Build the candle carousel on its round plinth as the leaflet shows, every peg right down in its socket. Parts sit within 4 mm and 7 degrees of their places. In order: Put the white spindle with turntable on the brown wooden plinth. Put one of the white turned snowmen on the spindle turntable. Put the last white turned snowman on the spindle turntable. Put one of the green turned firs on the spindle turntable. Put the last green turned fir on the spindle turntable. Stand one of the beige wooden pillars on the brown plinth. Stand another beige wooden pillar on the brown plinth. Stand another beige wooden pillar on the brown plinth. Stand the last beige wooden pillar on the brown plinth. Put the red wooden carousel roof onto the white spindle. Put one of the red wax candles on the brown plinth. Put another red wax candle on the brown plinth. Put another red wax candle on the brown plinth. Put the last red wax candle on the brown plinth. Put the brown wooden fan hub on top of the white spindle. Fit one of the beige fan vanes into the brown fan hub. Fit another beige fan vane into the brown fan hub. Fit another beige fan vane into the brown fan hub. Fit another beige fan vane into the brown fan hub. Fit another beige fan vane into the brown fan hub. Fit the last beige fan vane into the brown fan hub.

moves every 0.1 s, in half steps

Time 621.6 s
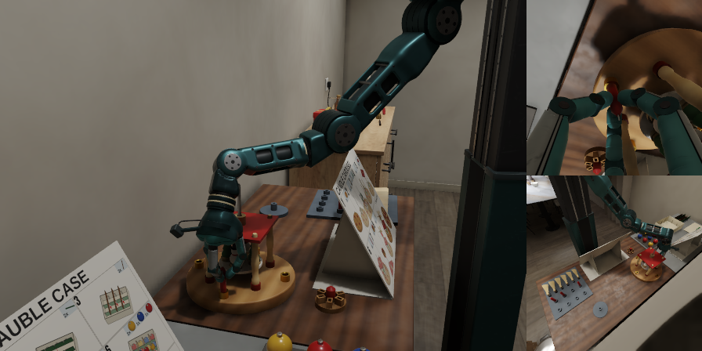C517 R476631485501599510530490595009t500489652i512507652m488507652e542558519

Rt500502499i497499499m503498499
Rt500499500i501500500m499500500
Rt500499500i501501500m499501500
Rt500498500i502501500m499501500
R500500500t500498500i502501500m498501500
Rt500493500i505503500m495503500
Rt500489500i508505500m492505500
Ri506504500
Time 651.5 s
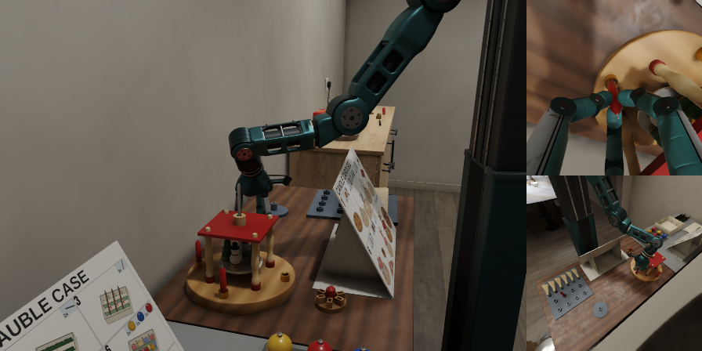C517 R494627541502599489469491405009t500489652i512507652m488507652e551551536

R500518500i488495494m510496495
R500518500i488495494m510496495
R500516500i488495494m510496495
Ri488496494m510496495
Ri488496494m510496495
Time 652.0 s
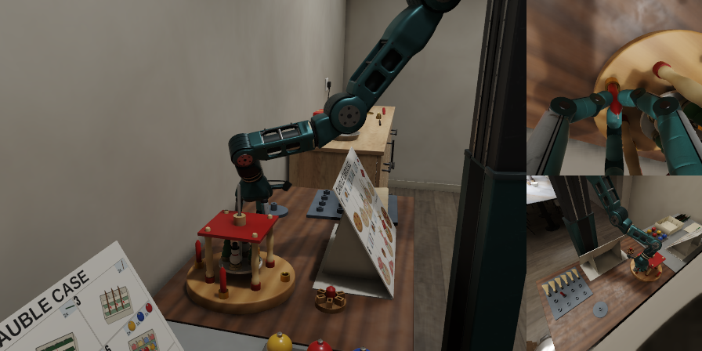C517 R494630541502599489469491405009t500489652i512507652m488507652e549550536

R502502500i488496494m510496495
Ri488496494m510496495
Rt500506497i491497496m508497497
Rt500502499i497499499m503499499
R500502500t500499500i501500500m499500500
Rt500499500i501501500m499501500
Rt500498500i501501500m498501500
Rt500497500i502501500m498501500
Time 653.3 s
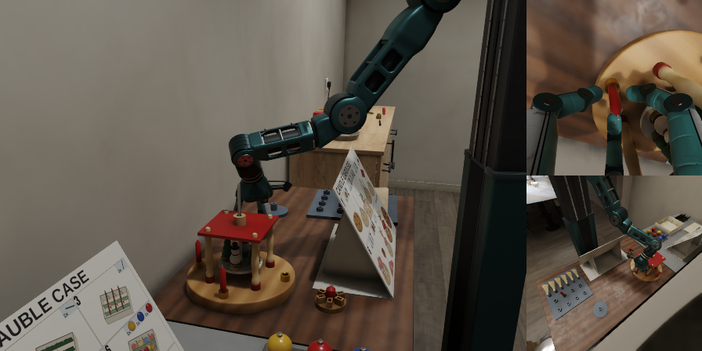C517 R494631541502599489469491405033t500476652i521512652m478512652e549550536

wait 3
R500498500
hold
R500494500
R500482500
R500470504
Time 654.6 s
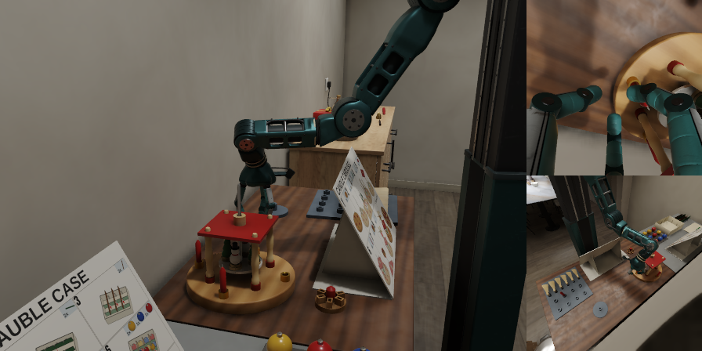C517 R496625555499599485463486408034t500475652i522513652m478513652e555554543

R533504611492510510500
R543504606492506510500
R549504604492504510500
R555502601496502510500
R561500597499498512500
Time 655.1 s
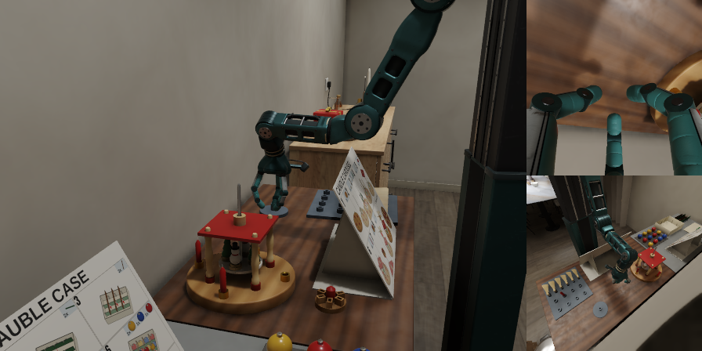C517 R506625582489597478460476411034t500475652i522513652m478513652e566558554

R565500595501496512500
R568498591501494512500
R572498589504492510500
R576498584506488510500
R576496584508486508500
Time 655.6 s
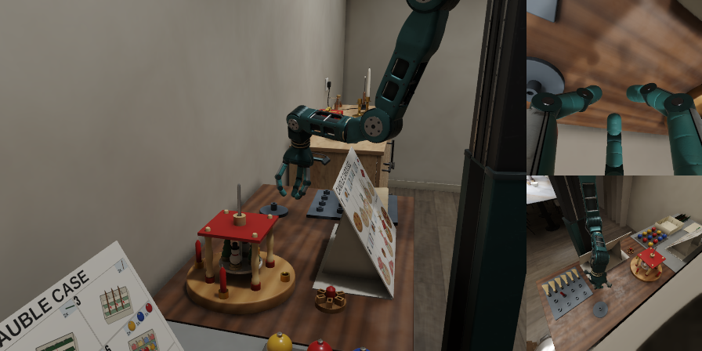C517 R522625604481596478468473409034t500475652i522513652m478513652e579561558

R578496582512486505500
R578496582516486503500
R580496578516484503500
R582496578518484501500
R582496578520484497500
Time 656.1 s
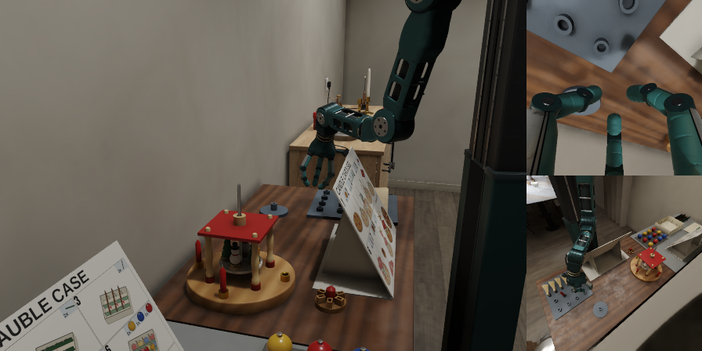C517 R542624625479597486482482403034t500475652i522513652m478513652e587562561

R582498578522484495500
R580498578522486493500
R578500574522488491500
R571500569519488489500
R561504557517490489500
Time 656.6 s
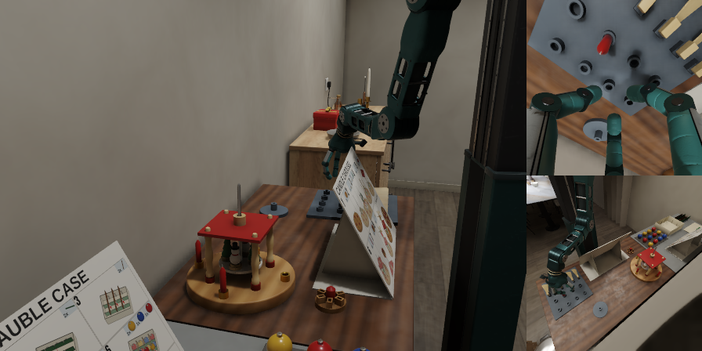C517 R565624647486599502495502400034t500475652i522513652m478513652e591562565

R546506546514492491500
R531510529510496496500
R519510517506498498500
R508508508
R504504506502500498500
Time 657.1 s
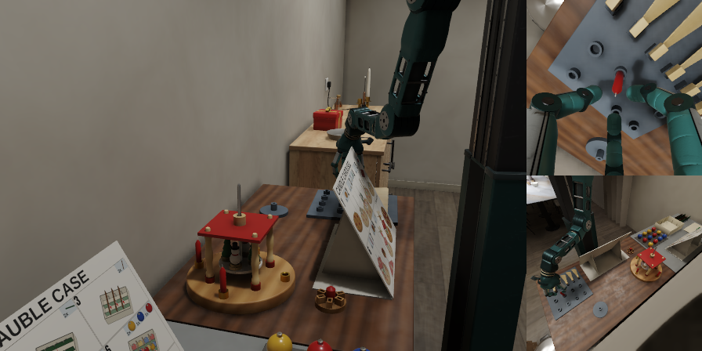C517 R573626655490599509500509400034t500475652i522513652m478513652e592561568

hold
hold
hold
R498512498t500506500i495497500m504498500
R498524498t500511500i490494500m509495500
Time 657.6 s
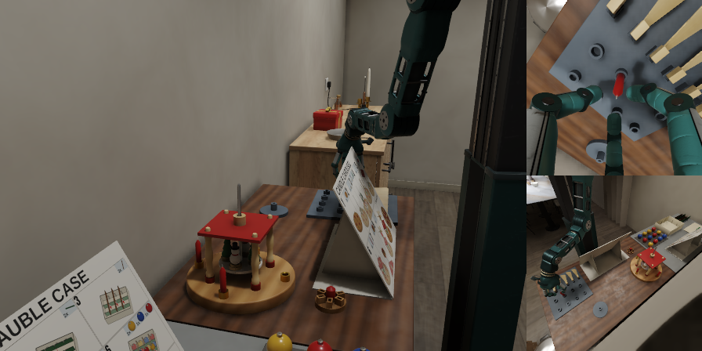C517 R573627656490599510500510400032t500476652i521512652m478512652e592561569

R500534498t500512500i490494500m510494500
R500538498t500505500m510494500
R500534498t500505500i495497500m504497500
R500524500t500501499i498499499m501499499
R500512500t500506498i494497497m504498497
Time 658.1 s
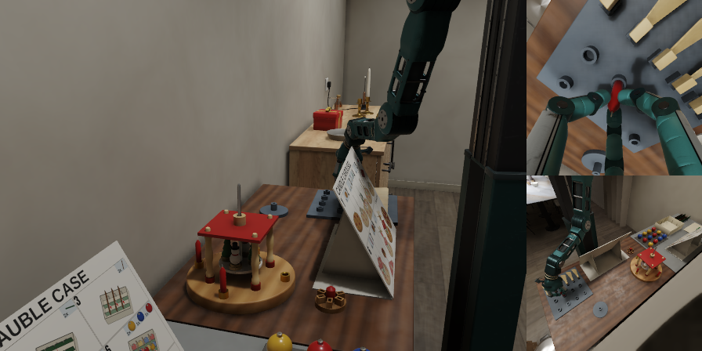C517 R573635655490599510500510400011t500486653i512507653m488507653e592560571

Rt500508496i491494494m509495494
Rt500509496i489494494m511494494
hold
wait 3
R500496500
R500480498
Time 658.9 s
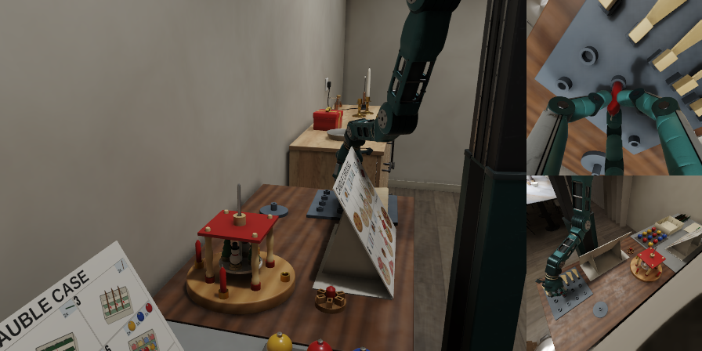C517 R573635655490599510500510400009t500488652i511506652m488507652e592560571

R498456494498498502500
R493428478494498502500
R486410457488498503500
R473400437486492503500
R458398424484486505500
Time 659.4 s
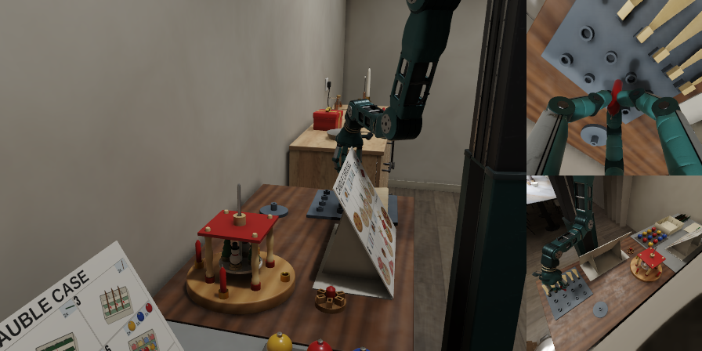C517 R571620649489599505501505400009t500488652i511506652m488507652e593562563

R448404414484480503500
R441412407486476503500
R437422401486474501500
R433430397486470501500
R431440393486468501500
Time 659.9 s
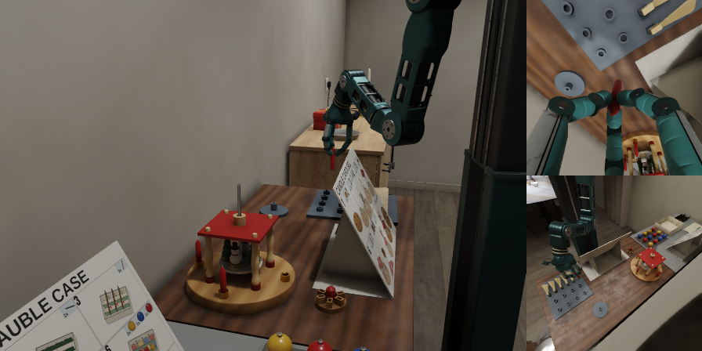C517 R555595623488599491523494403009t500488652i511506652m488507652e591564556

R429448389486466499500
R428458385486466497500
R428468383488466495500
R428478381486468495500
R430486377486472493500
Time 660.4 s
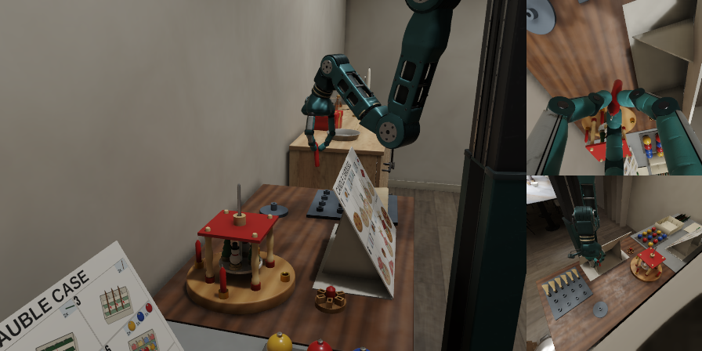C517 R538585593496598478549483415009t500488652i511506652m488507652e587564552

R432494375486476491500
R436502373488480491500
R440510373489486488500
R446518368491490486500
R452524366495496486500
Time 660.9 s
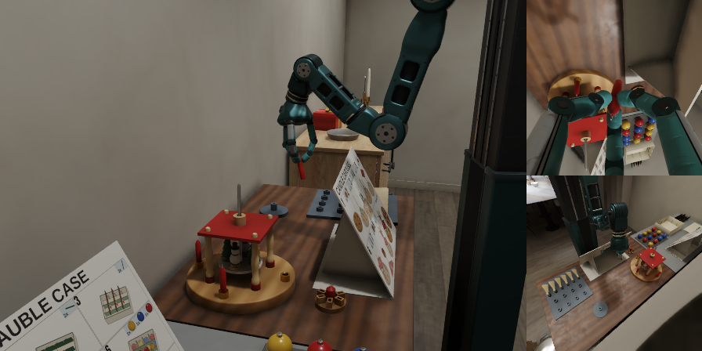C517 R523586560510595470560470425009t500488652i511506652m488507652e579563547

R458532368499504486500
R466540367505510488500
R474546369510516490500
R480554371516522495500
R484564377522528501500
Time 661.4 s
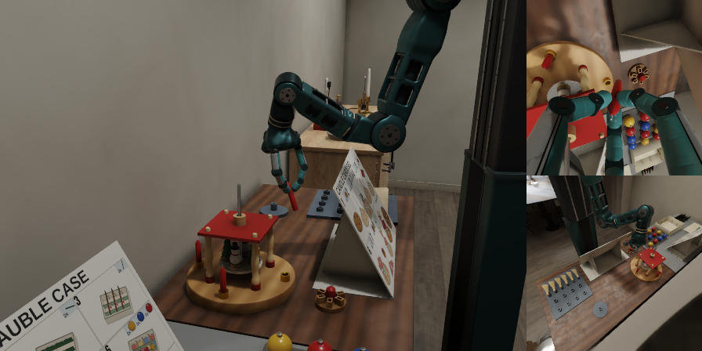C517 R515597526517595475549470418009t500488652i511506652m488507652e574562536

R488580384531534513500
R489588398537538524500
R492590426535534530500
R496584454527526529500
R497564480515516519500
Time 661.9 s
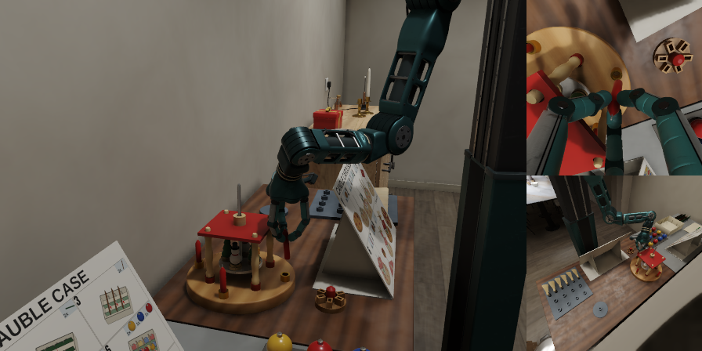C517 R513617505498600500527501404009t500488652i511506652m488507652e574560524

R500542496506508510500
R500522502
R502512502500502500500
hold
Rt500509496i490495495m509494495
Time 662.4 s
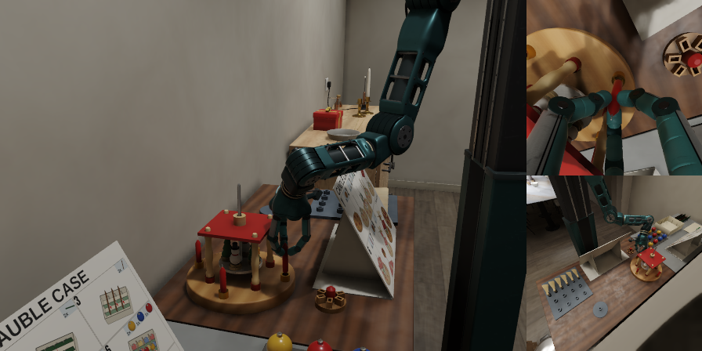C517 R512625504491599506521507402009t500488652i511506652m488507652e574560522

hold
hold
R500502502
R500506502
R500510502
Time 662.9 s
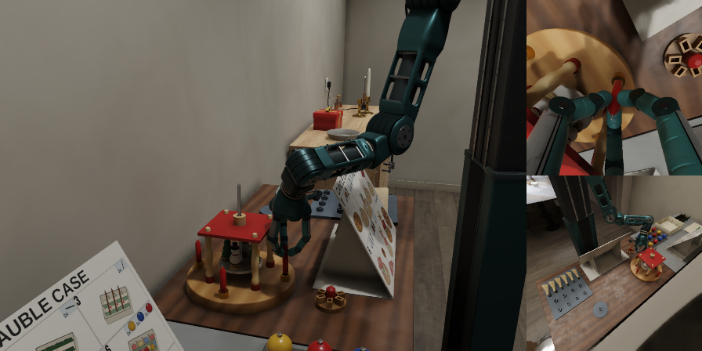C517 R513626504492599506521507402009t500488652i511506652m488507652e574560522

R500514502
R498516500
R500518500
R500516500
R500516500
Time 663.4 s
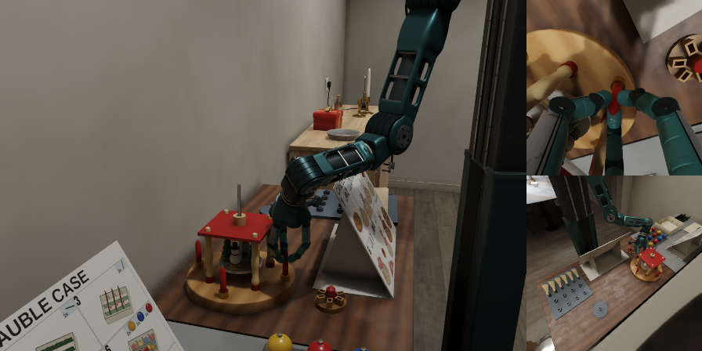C517 R512630504491599506521507402009t500488652i511506652m488507652e573560522

Ri490495494m509494495
Ri490495494m509494495
Ri490495494m509494495
Ri490496494m509494495
Rt500506496i492497496m507495496
Rt500502499i497499499m502498499
Rt500499500i501500500m499500500
Rt500499500i501501500m499501500
Rt500498500i502501500m498501500
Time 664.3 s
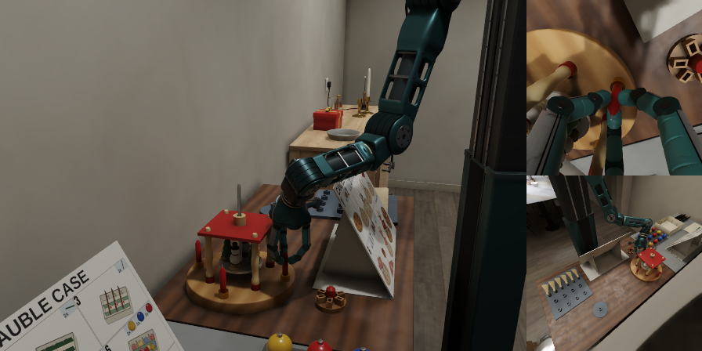C517 R512631504491599505521507402012t500487652i512507652m487508652e573560522

Rt500498500i502501500m498501500
Rt500494500i505503500m495503500
Rt500489500i509505500m490506500
Rt500489500i509505500m492505500
hold
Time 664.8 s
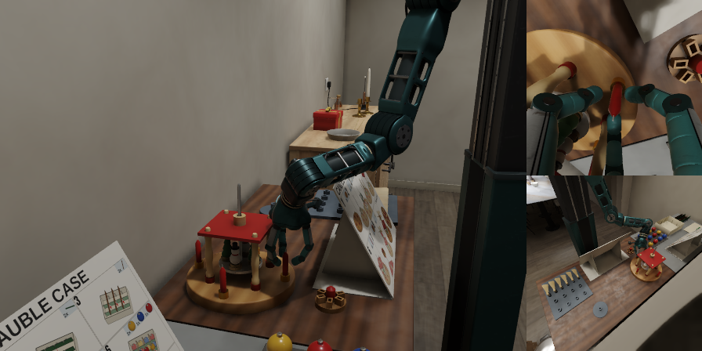C517 R512631504491599506521507402031t500476652i520512652m479512652e573560522

hold
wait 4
R500498500
R500494500i501500500
R500482500
R502470500
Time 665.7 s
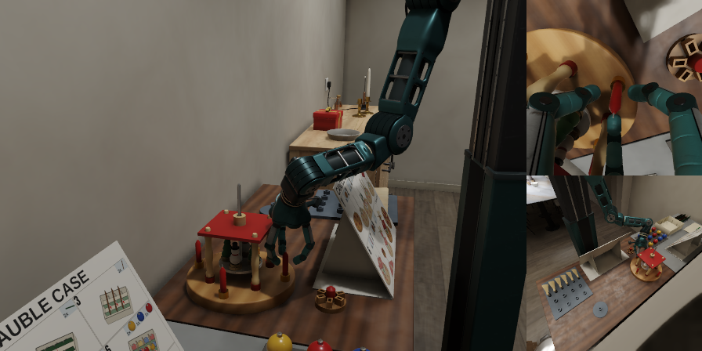C517 R512630504491599505521507402037t500473652i523513652m477513652e573560522

R512464493500492498500
R523466485500478496500
R539484470498462492500
R548504458498448492500
R554518449498440492500
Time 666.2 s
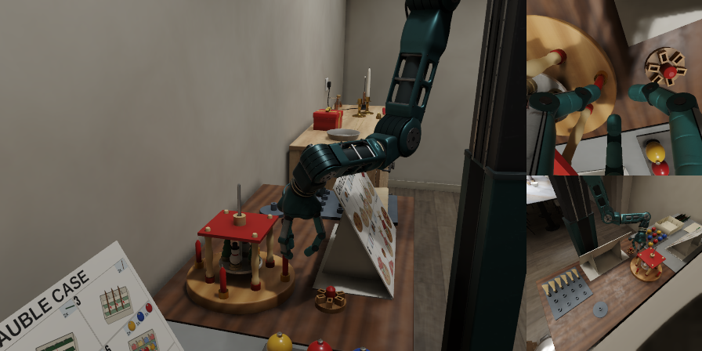C517 R520624499495600503544505410038t500473652i524514652m477513652e580562524

R554522451498436492500
R554526459496438494500
R554530467498444496500
R553534481498454496500
R544536492500464496500
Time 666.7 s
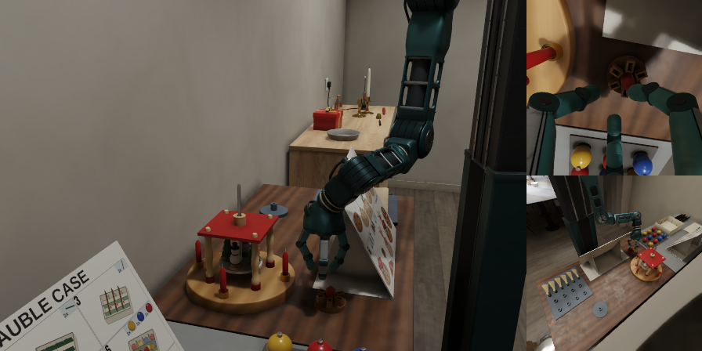C517 R534631489499600500583501444038t500473652i524514652m477513652e590565530

R528532501500478498500
R514524501500490500500
R506514500
R502508500
R500504500498500500500
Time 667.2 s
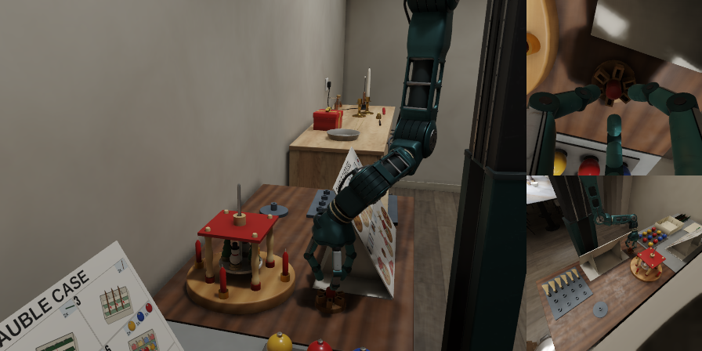C517 R538636489500600501588500453038t500473652i524514652m477513652e592565532

hold
hold
hold
R500512500t500505500i496498500m504498500
R498526500
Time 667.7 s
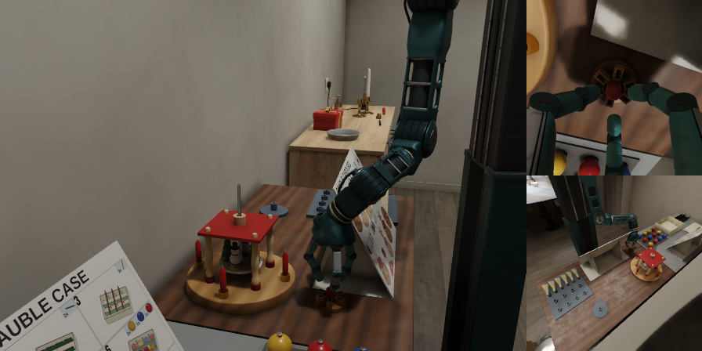C517 R538637489500600500588500453036t500474652i523513652m477513652e593565532

R498532500502498498500t500505500
R498526500t500505500i496498500m504498500
R500514500500500500500t500505500i496498500m504498500
Rt500505500i496498500
Rt500505500i496498500m504498500
